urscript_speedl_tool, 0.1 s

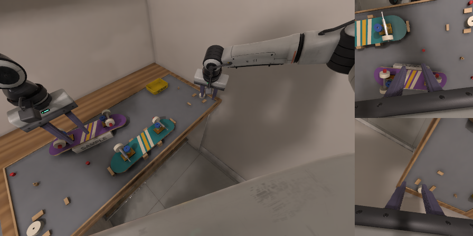R 158 446 498, 15 93 35, -92 0 39, 45. L -361 402 237, 0 100 0, -69 0 -72, 44. Base. Camera 1347, 0 79 62, 100 0 0

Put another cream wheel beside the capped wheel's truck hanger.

speedl(in_tool([-0.100, 0.082, 0.113, 0.40, -0.96, 0.56]), a=5) # right
rq_move(165) # right
speedl(in_tool([0.000, 0.000, 0.000, 0.00, 0.00, 0.00]), a=5) # left
rq_move(167) # left
set_base([0.000, 0.000, 0.00])
